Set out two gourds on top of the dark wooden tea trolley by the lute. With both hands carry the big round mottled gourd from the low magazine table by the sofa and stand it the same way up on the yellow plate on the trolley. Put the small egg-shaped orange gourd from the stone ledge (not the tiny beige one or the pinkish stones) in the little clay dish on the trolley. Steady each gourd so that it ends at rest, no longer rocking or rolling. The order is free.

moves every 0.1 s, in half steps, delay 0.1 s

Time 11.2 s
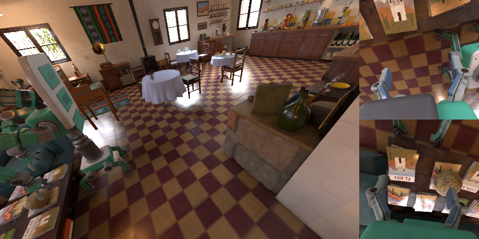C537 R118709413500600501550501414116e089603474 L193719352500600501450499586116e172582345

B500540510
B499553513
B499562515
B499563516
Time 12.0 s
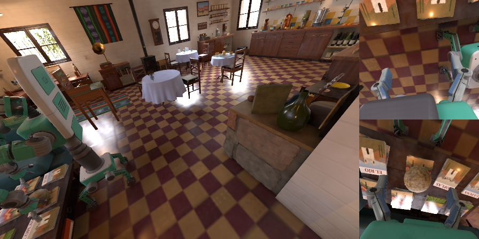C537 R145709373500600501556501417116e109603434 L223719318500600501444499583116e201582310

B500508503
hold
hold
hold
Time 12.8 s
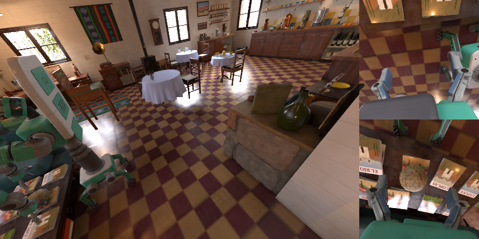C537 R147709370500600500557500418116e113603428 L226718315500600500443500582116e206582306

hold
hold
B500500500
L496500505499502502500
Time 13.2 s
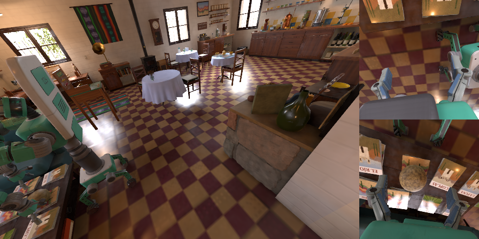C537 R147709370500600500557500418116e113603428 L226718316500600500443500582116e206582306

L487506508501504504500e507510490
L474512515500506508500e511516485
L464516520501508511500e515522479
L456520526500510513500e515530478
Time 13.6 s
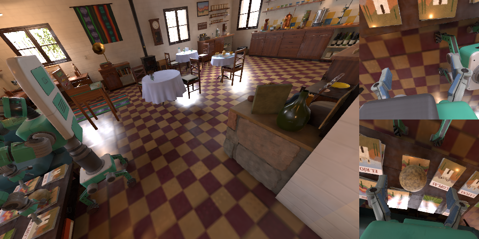C537 R147709370500600500557500418116e113603428 L222721317496600500446498584116e207584304

L447524530498512514500e522536471
L442524530495512515500e527540467
L441520528493512515500e529542467
L444518525492512512500e533546466
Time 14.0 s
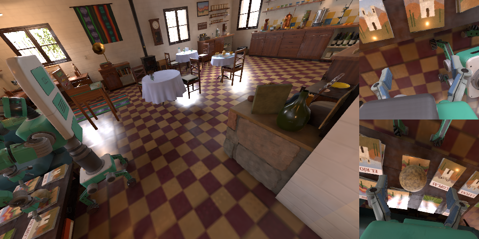C537 R147709370500600500557500418116e113603428 L211726323487599499453494588116e210591299

L447516521491512510500e538548466
L455512517490512505500e537548470
L462506515490512499500e541546471
L469502511491510495500e540540473
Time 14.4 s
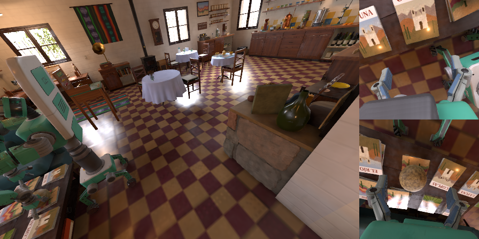C537 R147709370500600500557500418116e113603428 L201730327482598494461498592116e217600293

L480500511494510492500e544540474
L485498508497510491500e538532478
L492498506499508489500e534532483
L496496507501508490500e529524486
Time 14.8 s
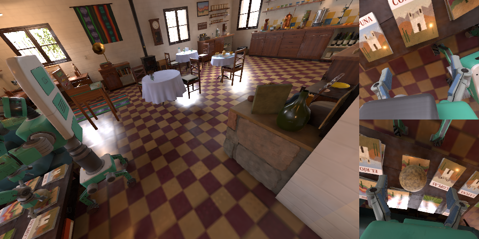C537 R147709370500600500557500418116e113603428 L196730328488599492467504594116e225608288

L498494506502506492500e521518492
L499494504502504494500e514514496
L501496504501502496500e507508498
Le505504497
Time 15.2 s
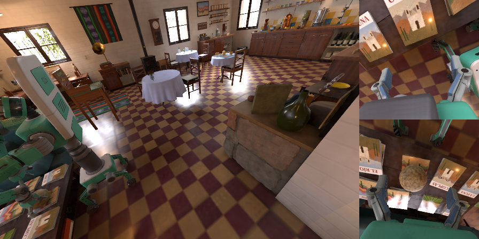C537 R147709370500600500557500418116e113603428 L196730329493600493471505596116e230612286

hold
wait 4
L501494503
hold
hold
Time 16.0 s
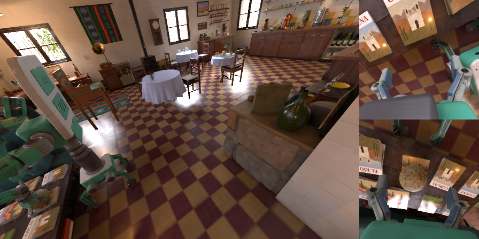C537 R147709370500600500557500418116e113603428 L196730329493600493471504596116e230612286

hold
R491508503497510495500 L487502508498504499500
R478520504494522492500 L470506516497510501500
R467530504493530489500 L457510522497514501500
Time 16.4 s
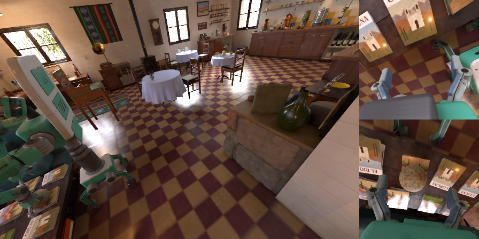C537 R146711370502600499553498415116e111605430 L194730330493600493473505596116e226613287

R467532506493534487500 L455510524495514503500
R467532506494536486500 L454512526495514503500
R465532504492536487500 L455514524497514503500e459522523
R465532504492534487500 L453514523497514503500
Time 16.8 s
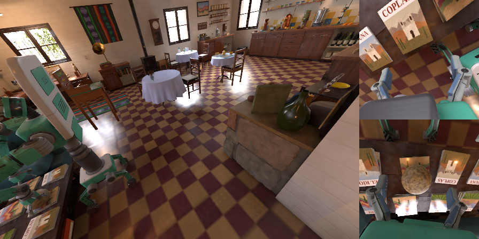C537 R138718371510599493530491405116e105612436 L185733335491599491483507598116e216616292

R465532504492534487500 L455512524497514503500
R465532504492534487500 L455512524495514503500
R465532506493536487500 L455514524495514503500
R465532506493536487500 L453514523497514503500
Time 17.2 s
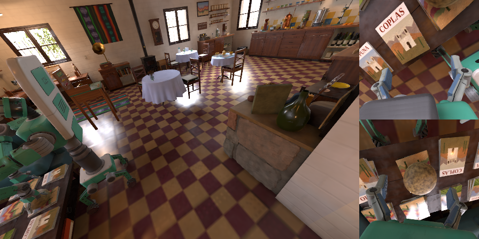C537 R131725371517597484505483402116e101620443 L175737339488599489493510599116e207619298

R465532504492536487500 L453514523497514503500
R465534504492534487500 L455512524497514503500e468520530
R465532504492534487500 L454512526497514503500
R465532504492534487500 L453514523495514503500
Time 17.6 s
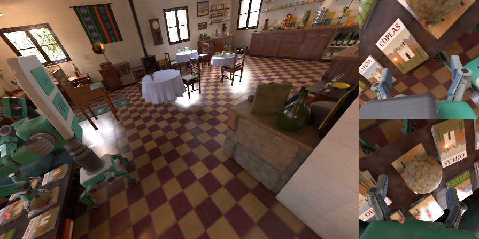C537 R123733372521595475478480405116e098627449 L165740344485598489503512599116e200622305

R465532504492536487500 L453516523495514503500
R465532504493536487500 L455514524497514503500
R465532504493534487500 L456512522497514503500
R465530504493534489500 L457514522497514503500
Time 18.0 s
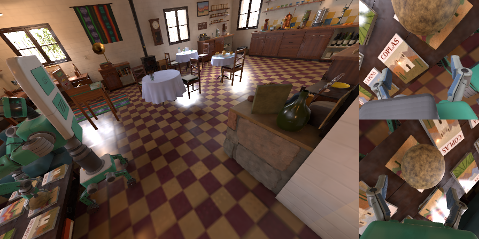C537 R117739372522591466456478413116e097634454 L157744348483598488511514598116e194624311

R467530504493532489500 L457514522497512503500e477520533
R469528505494524492500 L460514521497510503500e480522531
R472526504495516494500 L461512519e482520530
R480516502497510497500 L475506513
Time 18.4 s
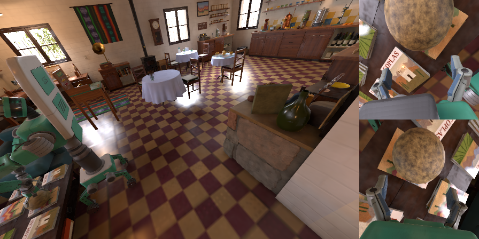C537 R110746373521588457436479426116e098642459 L148747352480597487520517597116e189627318

L492498506500502500500
L502496501
hold
hold
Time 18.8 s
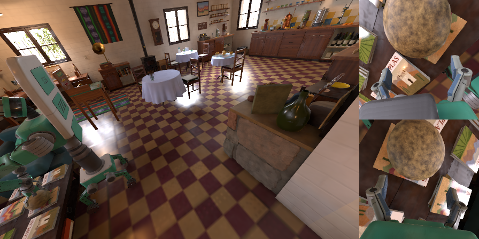C537 R107749373521587455433479429116e098645460 L144748354480597487522517596116e187628320

hold
R504494501 L503498499
R504492501 L503498497
hold
hold
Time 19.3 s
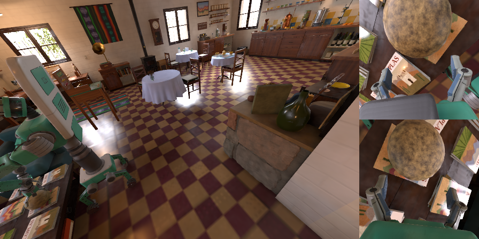C537 R107748373520587455433479429116e098644460 L145748354480597487521517596116e187628320

hold
R506530500 L499530502
R509564499 L499562502499498502500
R515580498 L496576505
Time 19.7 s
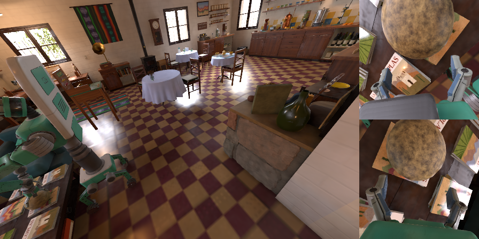C537 R108752373521587455433479429116e099646460 L144752354480597487521517596116e187630321

R514568494 L490564505
R518550489 L485548508e502552528
R519532485 L482532505
R514514490 L487514502
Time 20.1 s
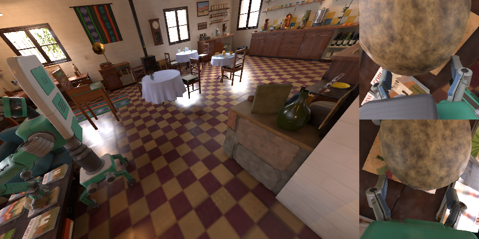C537 R111766371521587455433480429116e108660457 L142766355480597487520517596116e187642327

L495502503
hold
hold
hold
hold
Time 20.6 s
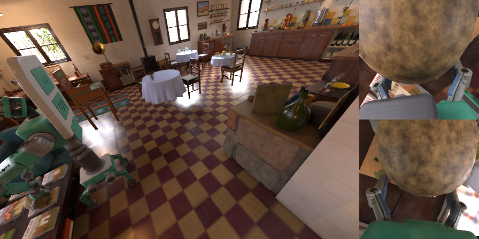C537 R112767370520587455433479429116e110662456 L140767355479597487520518596116e187645329

R504496499 L499496502
R509496497 L495496503
R514496496 L490498505
R514496494 L489498507
R514496494500498500494 L491498510500502500492
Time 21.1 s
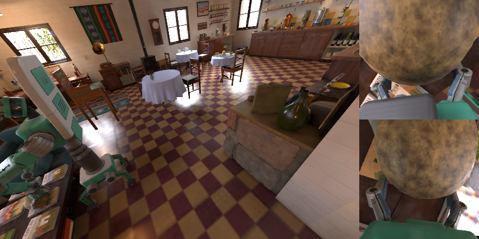C537 R112768370520587455432479430116e110662455 L139767355480597486519518596116e187645330

R516496495
hold
R518496495 L494496506
R521496494
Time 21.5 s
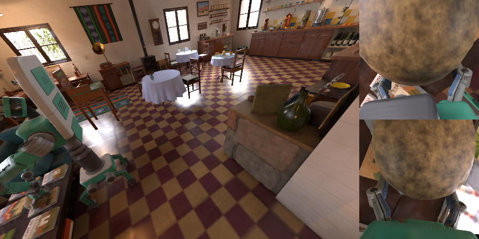C537 R112767370519587455431479430114e110661455 L139767356479597486519518596116e186645330

L491498508502502501490
R523496493500494500495 L491498510
hold
hold
R523476493 L491476510
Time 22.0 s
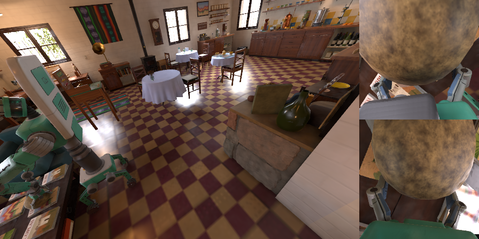C537 R112767370519587455432479430114e110661455 L139767356479597486519519596115e186645330

R521452492 L491452510
R518424491 L485424508
R516410495 L484410510
R514398494 L481398509e492424479
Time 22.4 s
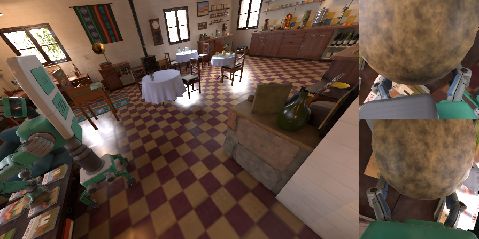C537 R112760370519588456432479430114e105653455 L139759356479597486519518597114e185638327

R512392495 L478390510
R508388496500494500504 L476388511
R503388497e475420513 L471386514
R501390498e479428521 L467390513
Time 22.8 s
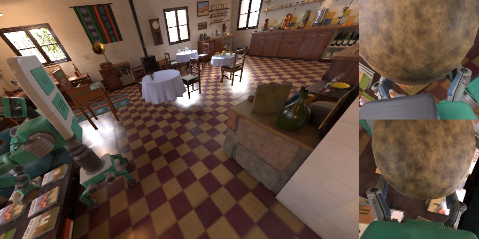C537 R109736370519588456432479430114e094630459 L136736356479597486519518597114e184617322

R496392499e482436526 L464390514500504500504
R494392500e484442531 L462390515
R491394501e487448527 L459392517
R487392500e489450530 L455392515
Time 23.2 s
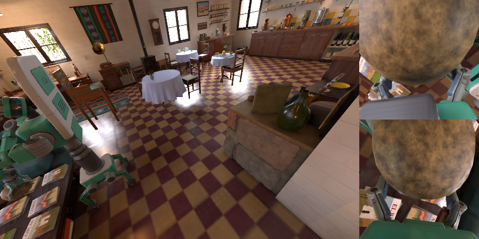C537 R104718372519588456432479430114e091620464 L132718358479597486519518596114e185605322

R485396502e492458531 L453394517e501472504
R480394502e494460532 L448392518e503456509
R480396502e496462526 L448394519
R478400504 L445396521
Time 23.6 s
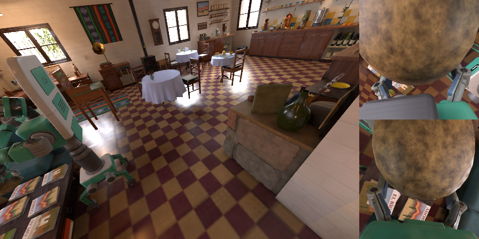C537 R096694374519588456432479430114e089606474 L123694360479597485519519596114e187591323

R476400503 L443398520
R474406502 L443402520
R476410503 L445408521
R480420502 L450420520
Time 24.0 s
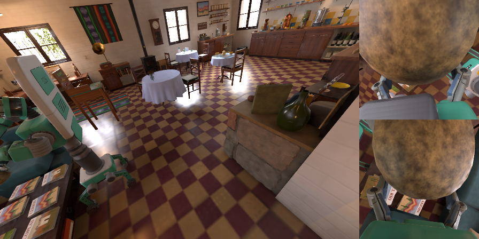C537 R086675377519588456432480430114e089600481 L113675363479597485519519596114e187584327

R487436500 L457434518
R502460494 L471458514
L484480510
L491492508
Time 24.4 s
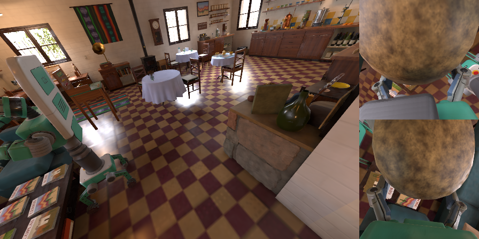C537 R080665378520588456432480430114e089597483 L108665364479597485519519596114e186582330

R523494488
hold
B498500500
B495501501
B492502502
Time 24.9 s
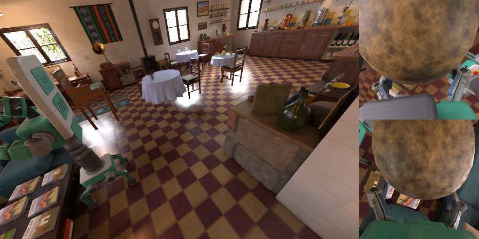C537 R081665379520588456432480430114e090597483 L108665365479597485519519596114e187582330

B488503503
B484504504
B481505505
B478506506
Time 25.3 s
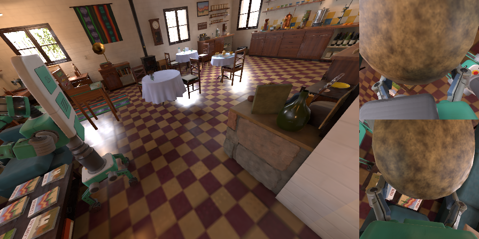C537 R088665379520588456433480429114e095597483 L115665366479597485517519597114e194582331

B474506506
B470507507
B467508508
B464509509
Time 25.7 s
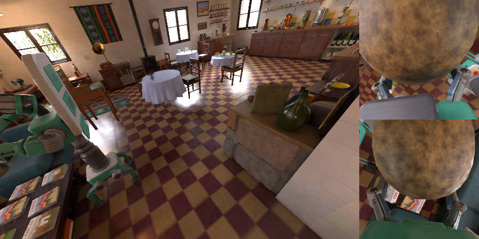C537 R098665381521588457434480428114e102597485 L126665367480597484516519597114e203582334

B461509509
B458510510
B455511511
B452512512
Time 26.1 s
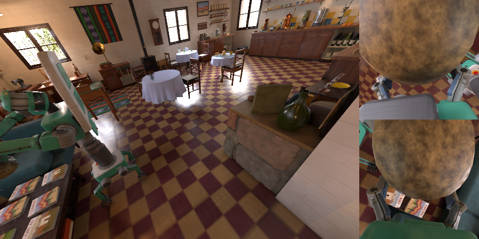C537 R118665384522588457436480426114e120597488 L146665372480597484513519597114e227582341

B449512512
B446512513
B443513514
B441514514
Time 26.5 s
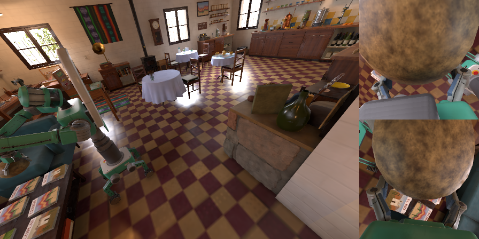C537 R138665388523588458439480424114e134597492 L166665376481597483510519598114e245582348

B439515514
B437515515
R523496493 B435515516
B433515517
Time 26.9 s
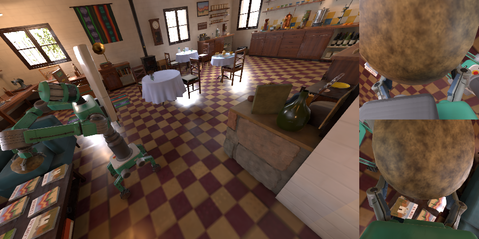C537 R168665395525588459442480421114e162597499 L197665385482597482505519598114e280582362

B431516517
B429516517
B428517517
B427517518
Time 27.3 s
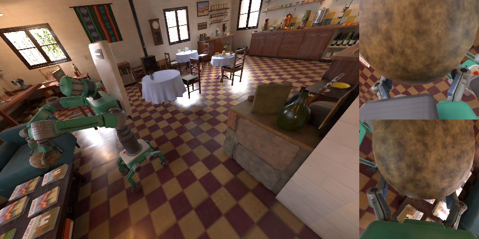C537 R198665404527588461446480418114e186597508 L227665395482597481500519598114e311582376

B426517518
B424517518
B423518518
B423518519
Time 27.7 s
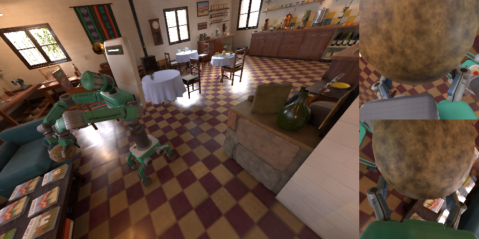C537 R229665415530588462451480415114e212597518 L259665408484597480495519598114e344582393

B423518519
R525498495498494499500 B422518519
R524496497 B422518519
B422518519
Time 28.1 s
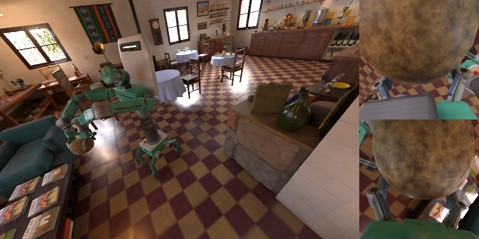C537 R257665426532588463455480413114e232597527 L287665420485597480490519598114e368582407

B422518519
B422518518
B422518518
B424518518
